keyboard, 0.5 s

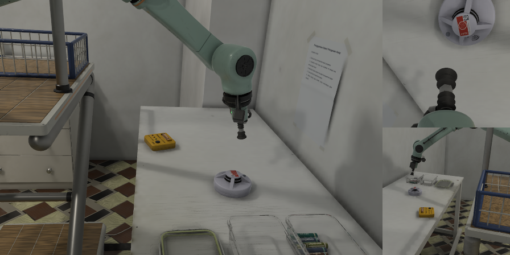R 153 323 761, 22 97 10, -97 23 -11, 40. Camera 465, 3 37 93, 100 -7 0

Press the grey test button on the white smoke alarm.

esc
